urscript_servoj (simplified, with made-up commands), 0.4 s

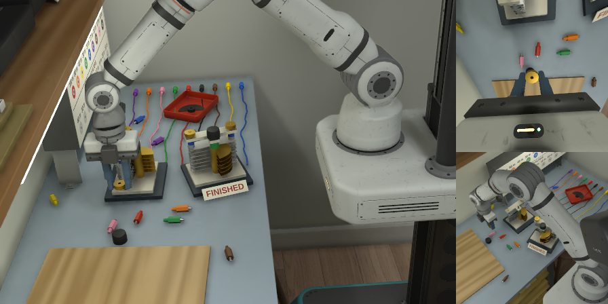R joints -10 41 93 0 46 -78, 634 102 128, 0 0 -100, -100 4 0, 27. Torso joints 490. Base. Camera 374 1312 924, 1 -85 -52, -100 3 -6
servoj([-0.1744, 0.7092, 1.6236, 0.0072, 0.8110, -1.3600])
rq_move(193)
set_torso([0.490])
set_base([0.000, 0.000, 0.0000])

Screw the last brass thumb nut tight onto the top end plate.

servoj([-0.0645, 0.6565, 1.6152, -0.0052, 0.8730, -2.1610])
rq_move(201)
